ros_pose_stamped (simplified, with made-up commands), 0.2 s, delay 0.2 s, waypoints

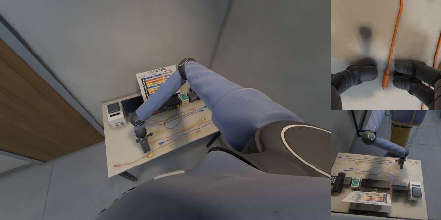R 508 6 5, 2 6 -100, -99 -12 -2, 25, tips 0 -25 159, 15 23 160, -15 23 160. Base. Camera 127 -34 938, 56 -23 -79, -38 -92 0
pose: {position: {x: 0.5076, y: 0.0062, z: 0.0046}, orientation: {x: -0.747, y: 0.664, z: 0.013, w: 0.028}}
gripper: {position: 0.0255}
thumb: {thumb_x: 0.0000, thumb_y: -0.0247, thumb_z: 0.1586}
index: {index_x: 0.0152, index_y: 0.0235, index_z: 0.1600}
middle: {middle_x: -0.0152, middle_y: 0.0231, middle_z: 0.1599}
base: {forward: 0.0000, left: 0.0000, turn_left: 0.000}

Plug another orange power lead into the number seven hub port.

pose: {position: {x: 0.5078, y: 0.0067, z: -0.0022}, orientation: {x: -0.746, y: 0.665, z: 0.011, w: 0.026}}
thumb: {thumb_x: 0.0000, thumb_y: -0.0248, thumb_z: 0.1585}
index: {index_x: 0.0152, index_y: 0.0240, index_z: 0.1611}
middle: {middle_x: -0.0152, middle_y: 0.0232, middle_z: 0.1598}
